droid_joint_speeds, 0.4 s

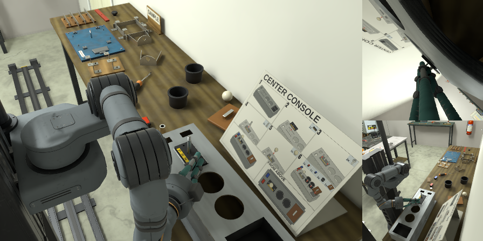R joints -3 99 70 116 19 88 -121, 407 -91 129, 75 64 -19, -14 -13 -98, 11. Torso joints 840. Base. Camera 76 -640 831, 35 67 -65, 89 -46 -1

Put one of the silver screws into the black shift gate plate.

[0.00, -0.01, 0.04, -0.02, 0.01, -0.01, 0.00, 0.94, 0.000, 0.000, 0.000, 0.000]
